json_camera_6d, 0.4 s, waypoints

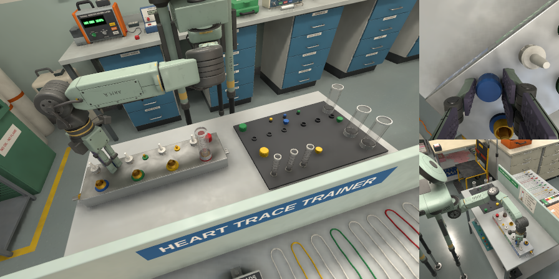R -325 77 612, 11 70 71, 92 20 -34, 33. Base. Camera 521, -11 -69 -71
{"arm": {"position": [-0.325, 0.077, 0.612], "rotation": [0.374, -0.691, 0.618, 0.921, 0.198, -0.336], "gripper": 0.033}, "base": [0.000, 0.000, 0.000]}

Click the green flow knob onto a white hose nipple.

{"arm": {"position": [-0.325, 0.077, 0.612], "rotation": [0.374, -0.691, 0.618, 0.921, 0.198, -0.336], "gripper": 0.039}, "base": [0.000, 0.000, 0.000]}
